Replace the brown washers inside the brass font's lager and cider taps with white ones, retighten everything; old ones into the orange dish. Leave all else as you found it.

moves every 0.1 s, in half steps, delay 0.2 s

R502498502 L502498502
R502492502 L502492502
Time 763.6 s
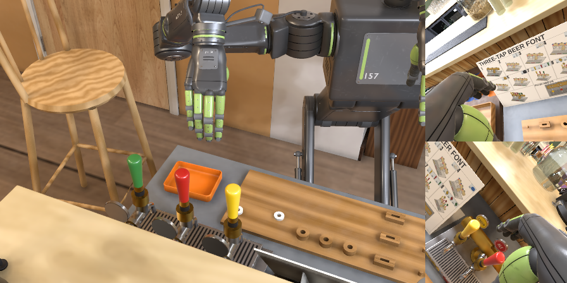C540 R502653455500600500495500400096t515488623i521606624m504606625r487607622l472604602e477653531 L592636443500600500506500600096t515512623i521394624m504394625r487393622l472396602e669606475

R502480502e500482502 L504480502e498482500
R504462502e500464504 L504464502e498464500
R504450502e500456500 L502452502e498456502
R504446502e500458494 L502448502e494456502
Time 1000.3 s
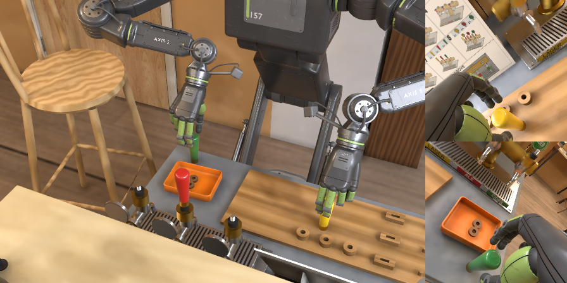C540 R487720520500600500458500409044t515517625i524576625m506577626r490540566l479539560e425655566 L564717456500600500542500591045t515483624i523423626m506423625r490460566l478461559e647647493

R500502502t500512500i500488500m500487500 L500502502t500488500i500513500m500512500
Rt500510500i500495500m500494500 Lt500490500i500507499m500507500
Rt500501499m500498499 Lt500502500i500502499
Rt501512496i499495498m500493497r500500499l500500499 Lt501489497i499508498m500505498r500500499
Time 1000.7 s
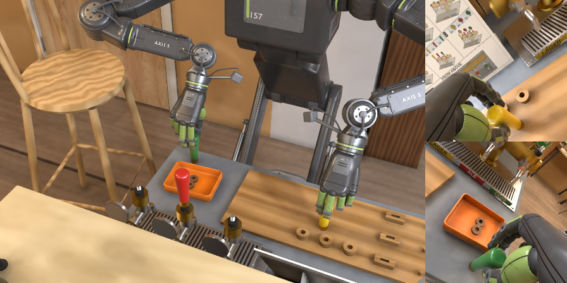C540 R487723520500600500458500409024t515526625i524565626m506566626r490540566l479539560e426657567 L564719456499600500542500591025t515474625i524434626m506434626r490460566l478461559e647648493

Rt502523492i498488496m499487494r500500497l501500497 Lt502477492i498513496m500510495r500500497l501499498
Rt503532488i498485495m499484493 Lt503467487i498517494m499513493
Rt503530488r500500497l501501497 Lt503469488m499513494r500500497l501499497
Ri498485495m500484493r500500497l501501497 Lt504469488i497518494m499514494r500500497
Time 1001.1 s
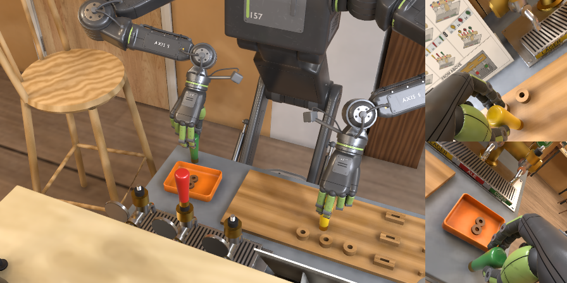C540 R487723520500600500458500409022t515528624i523564625m506565625r490540564l479539558e426657567 L564719456500600500542500591022t515473624i524436626m506436625r490460564l479461558e647648493

R500496502t503529489r500500497 Ll500500498
R500488502r500500497l500500498 L500488502r500500497l500500498
R500476502 L500476502
R498456498r500501497l500500498 L496456502500498500500r500499497l500499498
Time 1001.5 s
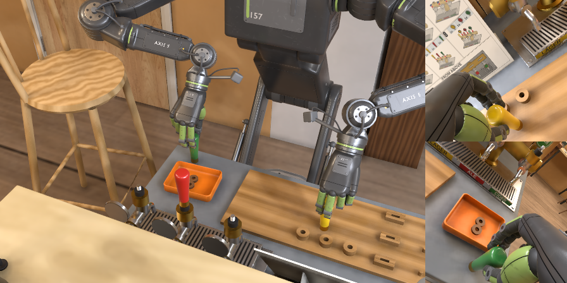C540 R487722520500600500458500409021t515528624i524564625m506565625r490540561l479540555e426657567 L564719456500600500542500591021t515472624i524436626m505436624r490460561l479460555e647648493

R495440490500494500500e492458500 L490438498500492500500
R486436469500482500500e483440511 L473436489500482498500m500513495r500499498l500499498
R477438447500472500500r499501499l500501499 L453440482500472498500
R469440434500466500500 L443444475500466500500
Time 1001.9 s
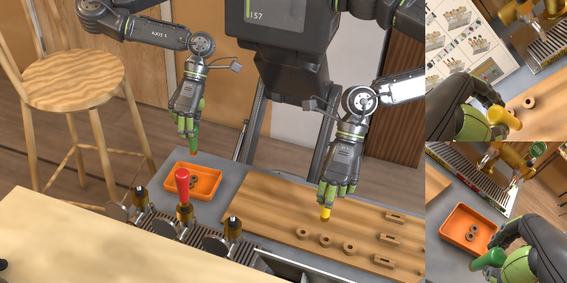C540 R486712518500600500462500408021t515528624i524564625m506565625r490541558l479540552e424652567 L563709455499600500538500593021t515472624i524436626m505436625r490459558l478459553e647645493

R467440430500464498500 L441446473500464500500r500499499l500499499
R469440432500464498500r500501499l500501499 L441446475500464498500
R471440432498464500500 L443444477498464498500
R471440432498462500500e502458500 L443444477498464500500
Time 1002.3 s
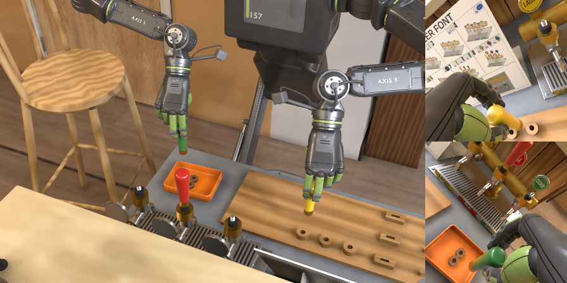C540 R480700503500600501486501401021t515528624i524564625m506565625r490541557l478541552e421639572 L550697449500600501513499599021t515472624i524436626m505436625r490458556l478458551e633644483

R471440432498462500500e507460488 L443446475500464500500e409478471
R471438432498464500500 L443444475500464500500e407468477
R471440430498464500500 L443442473498464500500
R471444432500462500500 L443448475498464500500
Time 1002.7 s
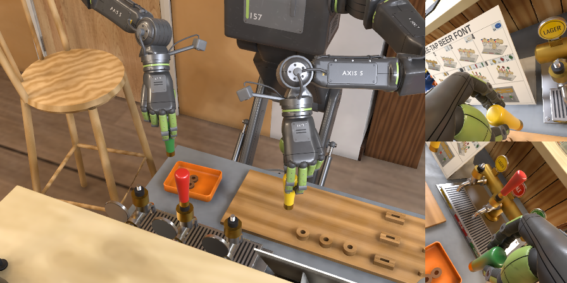C540 R473687488500600500514500401021t515528624i524564625m506565625r490542556l478542551e421631572 L538686443500600501486499599021t515472624i524436626m505436625r490458556l478458551e614641475

R471444430500462500500e509494478 L441448475500464500500e402466499
R472458428500464500500e527496445 L439460473500464500500e398462505
R470472424500464502500 L437470471498464500500e393470515
R470486424500466502500 L439486471498468500500e397486523
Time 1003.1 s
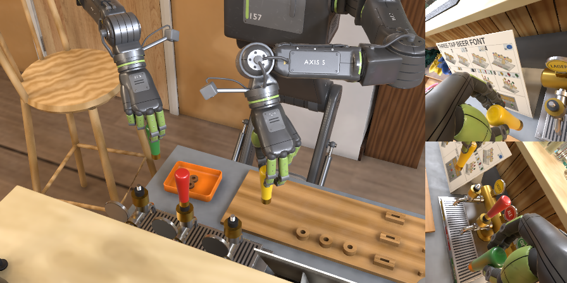C540 R467675472501600500541500409021t515528624i524564625m506565625r490542556l478542551e424628565 L524675437500600501459499591021t515472624i524436626m505436625r490458556l478458551e593633473

R471492430498470500500 L445492473498472500500
R480496453498478500500 L461496482498478500500
R489494473498486502500 L478496491498486500500
R497496490 L494498498
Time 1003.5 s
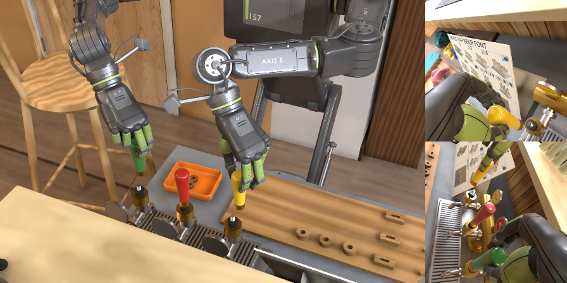C540 R460673456501600501561500421021t515528624i524564625m506565625r490542556l478542551e433630549 L511672431500600500439500579021t515472624i524436626m505436625r490458556l478458551e570629477

L502498500
R502498502 L504498500500500502500
hold
hold
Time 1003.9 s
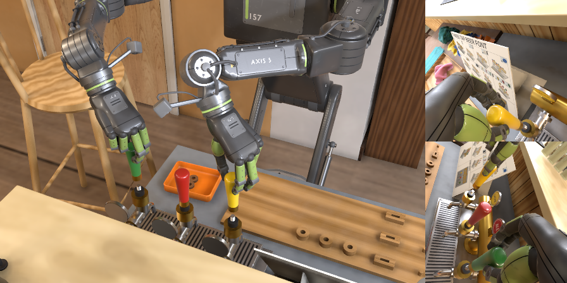C540 R459673453500600500565500424021t515528624i524564625m506565625r490542556l478542551e437631545 L509672430500600500436500576021t515472624i524436626m505436625r490458556l478458551e564629479

hold
hold
R506496502 L506496502
hold
hold
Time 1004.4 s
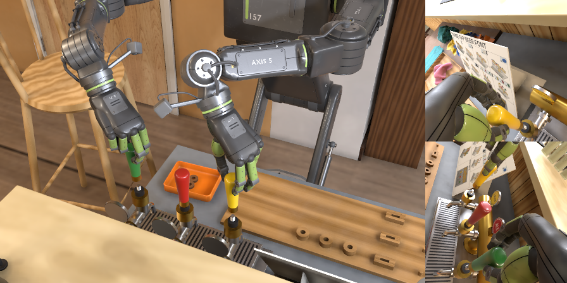C540 R459673453500600500564500423021t515528624i524564625m506565625r490542556l478542551e437631545 L509673430500600500435500576021t515472624i524436626m505436625r490458556l478458551e564629479

hold
R502508502 L502508502
R504518502 L500518502
R504520502 L500522502
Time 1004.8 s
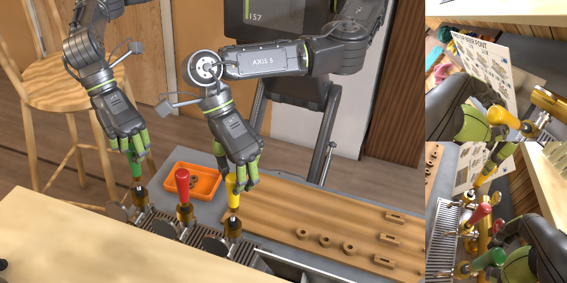C540 R460673453500600500564500423021t515528624i524564625m506565625r490542556l478542551e437631545 L509672430500600500435500576021t515472624i524436626m505436625r490458556l478458551e564629479

R502518502t502529489r500501499 L500518502
R502514502 L502514502
R504510504 L502510502i497519493r499499499
R504504504 L504504502
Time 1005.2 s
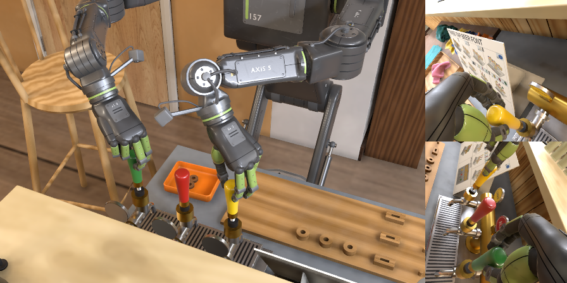C540 R460678453500600500564500423021t515528624i524564625m506565625r490542556l478542551e437634545 L509677430500600500435500576021t515472624i524436626m505436625r490458556l478458551e564632479

hold
hold
hold
R502498500 L504498502
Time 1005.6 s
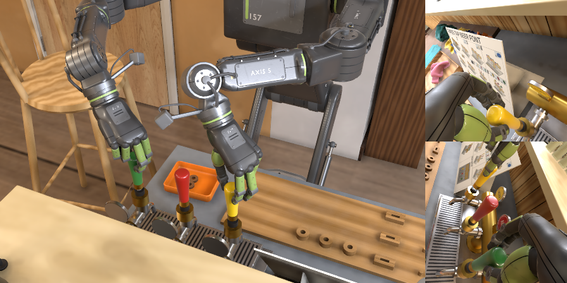C540 R460679453500600500564500423021t515528624i524564625m506565625r490543556l478542551e437635545 L509679430500600500435500576021t515472624i524436626m505436625r490457556l478458551e564633479

R502500502 L504500502
hold
R502498502500504500500 L504498502500506500500
R502498502500534500500e489480511 L504498502500534500500
R502498502500564500500 L504498502500564500500
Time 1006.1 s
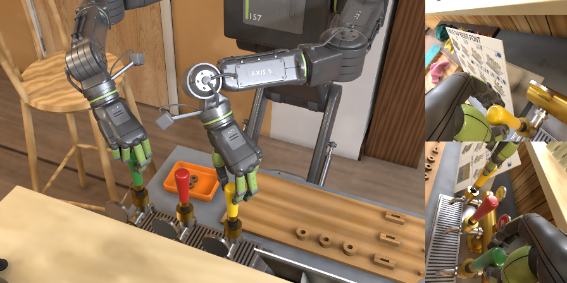C540 R460680453500600500564500423021t515528624i524564625m506565625r490543556l478542551e437635545 L509679430500600500435500576021t515472624i524436626m505436625r489457556l478458551e564633479

R504498502500576500500 L506498502500576500500e573498476
R504498502500578500500e498460508 L504500502500576502500
R504498500500578500500 L502500500500576502500
R502498502500580500500e513494485 L502500502502578500500e569504491
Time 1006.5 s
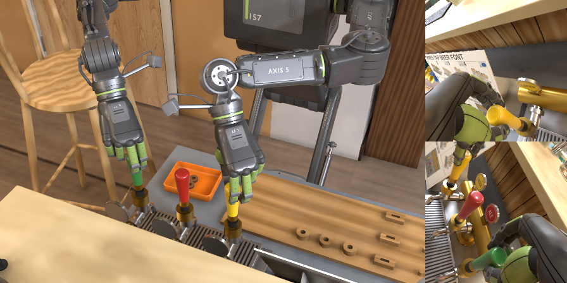C540 R460680453500600500530500405021t514528624i524564625m506565625r490543556l478542551e433628550 L509679430500600500470500595021t516472624i524436626m505436625r489457556l478458551e576633475

R502498502500584500500e519512473 L502500502502582500500
R502498500500586500500 L502500502500584500500
R502498500500590500500 L504500502500588502500e548508498
R502498500500592500500 L504500502502590502500
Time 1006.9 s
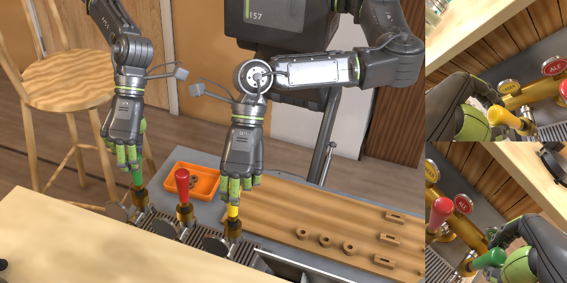C540 R460680453500600500471500404021t514528624i524564625m506565625r490543556l478542551e435625548 L509679430500600500529500596021t516472624i524436626m505436625r489457556l478458551e592633473

R502498502502590500500 L504500502500588500500
R502498502502586500500 L502498502500584500500
R502498502500584500500e577504442 L502498500500584500500t502470488i497520493m501513495
R502498504500584500500t504528490e583502448 L500498502500584500500t502471489i497519493m500512495
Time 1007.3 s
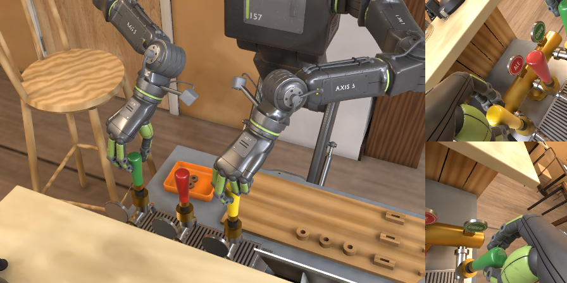C540 R460680453500600500418500443021t514528624i524563625m506565625r490543556l478542551e446624537 L510679430500600500582500557021t516472624i524436626m505436625r489457556l478458551e600636473

R502498504500562500500t502514496i499493498m500492497 L500498504500564502500t501486496i499509498m500506498
R502498504500528500500t500499500i500501500m500501500 Lt501500500i500499500m499500500
Rt500498500i500503500m500502500 Lt500502500i500498500m500498500
Rt500497500i500504500m500504500 Lt500504500i500496500m500496500
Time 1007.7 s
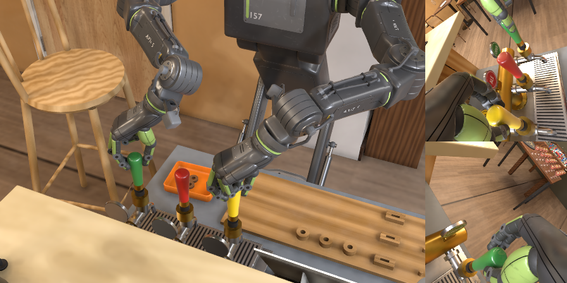C540 R460680453499600500400499497022t514528624i524564625m507565625r490543556l478542551e461625528 L510679429500600501600500503022t516472624i524435626m506436625r489457556l478458551e593640473

R500498504500478498500t501495500i500506500m500505500r500498502l500499502 L500498504498478498500t499505500i500493500m500493500r500502502l500501502
R498498502500444498500t501496500i500505500r500499503l500499503 L500498502500444498500i500495499m500493500r500501503l500501503
R498496504500424500500t501498500r500498507l501497504e434486543 L500496504500424500500t499502500i500498499m501497500r500502507l501502505
R500498506500418500500l501499505 L500498506500420500500t499500500l501501503
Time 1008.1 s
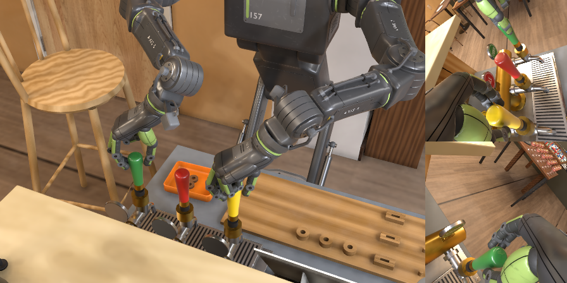C540 R460680453500600500400500493030t514524624i524568625m507570626r490542556l478541551e460625528 L510680430500600500600500507031t516477624i524430626m505432625r490458556l478458551e594640473

R498498504500418500500 L498496504500418500500t500499500l501502504
R498498502500414500500r500500502l500500503e441504551 L498498502500414500500t500499500r500500502
R498498502500412498500r500500502 L498498502500410500500r500500502l501501503
R500498504500412498500r500500502l500500502e454512548 L500498502500410500500r500500502
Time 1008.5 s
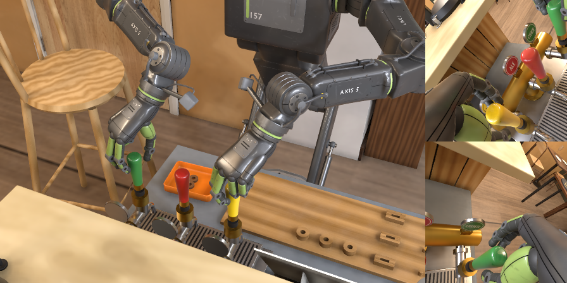C540 R460680453500600500422500438035t515522624i524571625m507572626r490540563l479539557e445623538 L510679430500600500579499562035t515478624i524428625m506428625r490460563l478460556e600635473

R500498504498414498500r500500502e464512538 L498496502500412500500r500500502
R500498504498416500500 L500496502500414500500
R500498502500418500500 L500496502500418500500
R500498502500422500500 L502500502500422498500
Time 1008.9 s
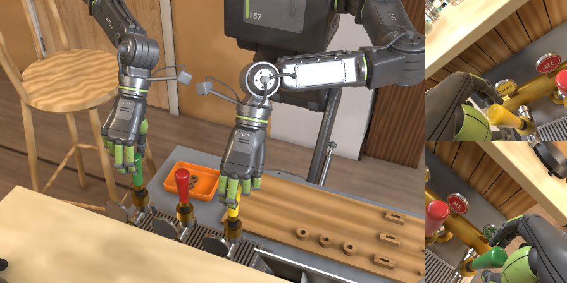C540 R460680453500600501477500403035t515522624i524571625m507572626r490540565l478539559e435625548 L510679430500600500524500597035t515478624i524428625m506428625r490460565l479461559e591632473

R500496502500422498500 L502500502500422498500
R500498502500420500500 L502498502500420500500
R504498502498428500500t500508500i500493500m500491499 L502496504500430500500t500491500i500508500m500508500
R504498502498458500500t500504499i499499500m500497499 L502498504500462500500t500495499i500501500m500502499
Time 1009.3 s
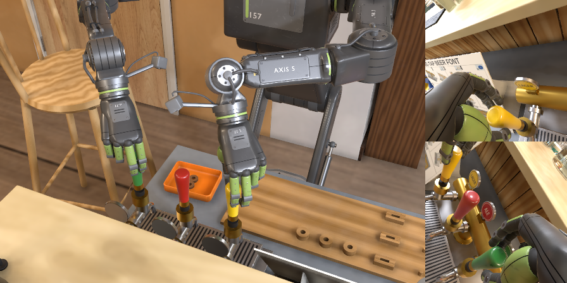C540 R459679453500600501536501407035t515522624i524571625m507572626r490540566l478539559e433632549 L510679430500600500464500593035t515478624i524428625m506428625r490460566l479461559e575632475

Rt500501500i500499500m500498500 L504498502500488500500t500499500i500501500m500501500
Ri500496500e506492492 Lt500501500i500505500m500501500
Rt500498500i500496500 Lt500501500i500504500m500499500
Rt500499500i500496500 Li500505500m500499500
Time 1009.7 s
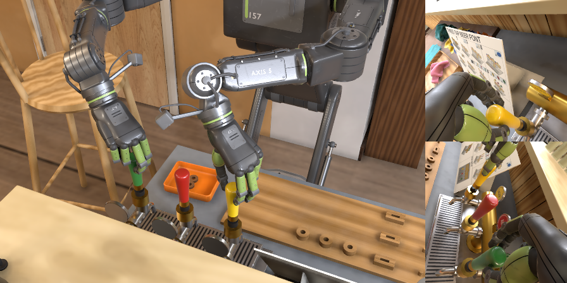C540 R459680453501600500565499424028t515526624i524569625m507568625r490540566l478539559e436636545 L509679430500600500435500576028t515474624i524431625m506431625r490460566l479461559e565633479

Ri500495500 Lt501491498i499503499m500504499
R502498502500510500500t501507499i499497499m500496499 L502498502500510500500t502483496i499506498m500508498r500500497l500500498
R504498502500540500500t502518496i499493498m499491497r500500497l501500498 L502498502500542500500l501500497e537492484
R502498502500568502500t501515496i499495498m499493497 L504498502500568500500t501483496i499508498m499507498r500500497
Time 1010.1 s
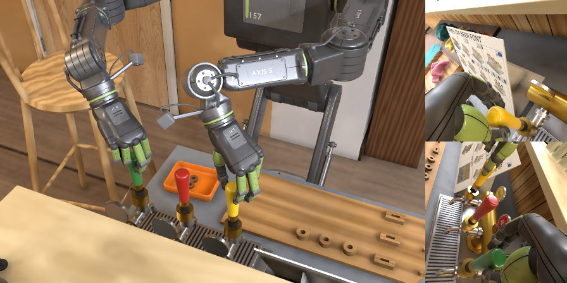C540 R459680453500600500565500424027t515524624i524564625m507568625r490540566l478539559e437635545 L509679430500600500435500576026t515475624i524435626m506432625r490460566l479461559e565633479

R504496502500578502500t502514497i499494498r500500497l501500497 L506498502500578500500t501481494i498510497m499508497r500500497l501499497
R504496502500578500500t502516495i498492497m500493497r500500497e500458508 L504498502500578502500t501478493i498512496m499510496
R504498500500582500500t503520494i498490497m500490497r500500497l501500498e510468495 L502498502500580502500t501474490i498514495m500512495r500500497l500500498e573502488
R502498500500586500500t503519494m500491497r500500497l500500498e517498479 L502498502500584500500t502472489i498516495m500513495r500499497l500500498
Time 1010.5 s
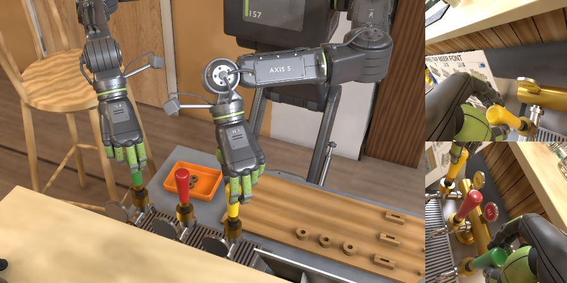C540 R459680453499600500528500404023t514527624i524564625m506566625r490540563l479539557e433630550 L509679430501600500473500596023t516472624i524434625m506434625r490460562l479461556e577631475

R502496500500588500500t503520494m500490496r500500497l500500498e524512469 L502498500502586500500l500500498
R502496500500590500500t503523492i498488496m500489495l500500498 L502498500502588502500r500499498l500499498
R504496500500592500500t503525491i498486495m499487494r500501498l500501498 L502498502500590502500t501473489r500499498
R504496500500590500500t504527490l500501498e559490445 L502498502500590502500e526510501
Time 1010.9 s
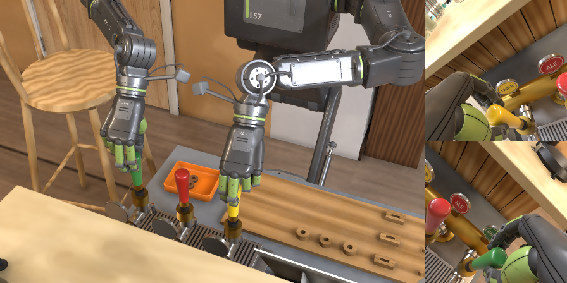C540 R459680453500600500466500406022t514528624i524564625m506566625r490540559l479540554e436627547 L510679430501600500535500594022t516471624i524434625m506434625r490459559l479460553e593632473

R502496502500586500500r499501498 L502498502500584502500r500499499l500499499
R500496502500584500500r499501499l500501499 L502498502500580500500
R502496504500584500500e579500444 L500498502500582500500t501475491i498515495m500512495r500499499l500499499
R502496504500580500500t503521493i498489496m500489496 L500498502500580500500t500480494i498512497m500509497
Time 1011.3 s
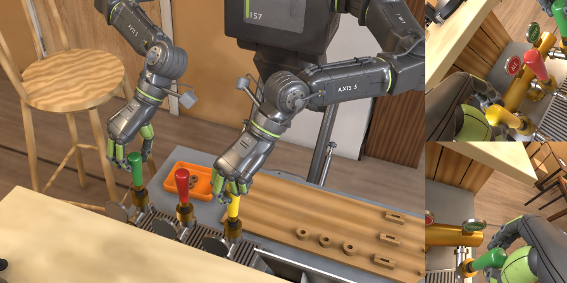C540 R460680453500600500415500447021t514528623i524563625m505565625r490541557l479540552e447626536 L510679430500600500585500552022t515471624i524434625m506434625r490458557l478459552e600635473

R502496504500552500500t501508498i499496499m500496499 L500498504500554500500t500492498i499504499m500504499
Rt500499500i500501500m500501500l500499500 Lt500501500i500499500m500499500r500501501l500501501
Rt500497500i500503500m500503500 Lt500502500i500497500m500497500
R500496504500496500500t500496500i500504500m500504500 L502498504500496500500t500504500i500495500m500495500
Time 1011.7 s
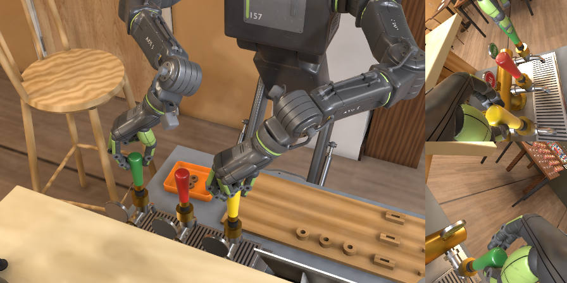C540 R460680453500600500400500499022t514528624i523564625m506566625r490541557l478541552e461627527 L510679429500600501600500502023t515472624i524434625m506434625r490458556l478458551e593639473

R498498502500468500500 L502498502500468500500
R498500502500436500500i500503500r500499501l501500501e442488535 L500498502500436500500t500503500i500498500m500498500r500500501l501500501
R500498504500420500500r500500502l501499503 L498496504498422500500t500502500r500501504l501502502
R500496506500418500500t501499500i500502500m501501500r500499506 L498496506500420500500l501501505
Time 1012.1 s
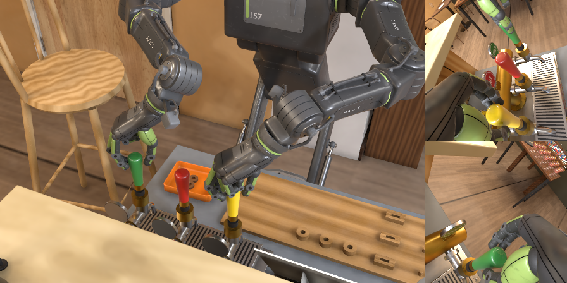C540 R460680453500600500401500490030t514524624i524568625m506570625r490541557l478540552e459626529 L510680430500600501599500511031t515475624i524429625m506429625r490459557l478459552e595639473

R498498506500418500500r500499504l501499506e439500549 L498498506500418500500
R498500504500414498500 L498498502500412500500r499499504l500500503
R500500502500412498500i500501500r500500502 L498496502500410500500m501500500l500500502
R500498502498412498500r500500502e458512544 L500498500500410500500r500499503l500500502
